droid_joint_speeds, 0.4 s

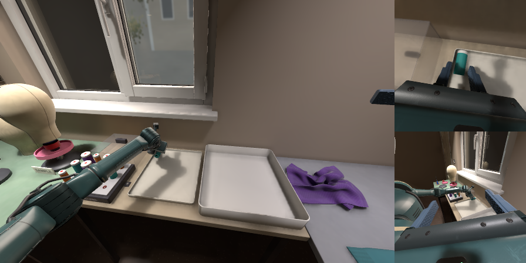R joints 14 52 67 138 -50 84 -4, 235 -274 430, 58 81 -7, 81 -57 17, 110. L joints 65 17 -61 63 -150 69 25, 703 145 55, 63 8 -78, -21 -94 -26, 38. Torso joints 319. Base. Camera 119 -9 493, 86 -9 -50, -10 -99 0

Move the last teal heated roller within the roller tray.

[0.00, 0.00, 0.00, 0.00, 0.00, 0.00, 0.00, 0.00, 0.02, -0.04, -0.17, -0.20, 0.04, -0.25, 0.05, 0.65, -0.001, 0.000, 0.000, 0.000]
